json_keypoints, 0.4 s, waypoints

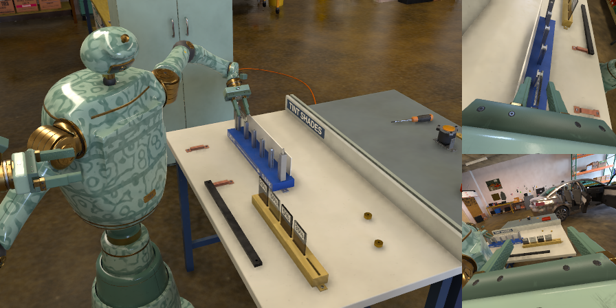R 255 -350 478, 59 81 -7, 81 -58 3, 110. L 124 674 143, 57 -47 -67, -63 -78 1, 32. Base. Camera 1016 -932 1025, -44 74 -51, 86 50 -2
{"right": {"points": [184.4, -446.6, 486.2, 201.9, -311.7, 475.7, 307.3, -387.7, 479.9]}, "left": {"points": [55.4, 730.3, 223.8, 107.4, 653.8, 143.1, 140.2, 694.5, 142.5]}, "base": [0.0, 0.0, 0.000]}

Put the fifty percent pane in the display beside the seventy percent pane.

{"right": {"points": [184.6, -446.6, 486.1, 202.1, -311.7, 475.7, 307.5, -387.7, 479.9]}, "left": {"points": [55.5, 730.4, 229.5, 107.6, 653.8, 148.9, 140.3, 694.5, 148.2]}}
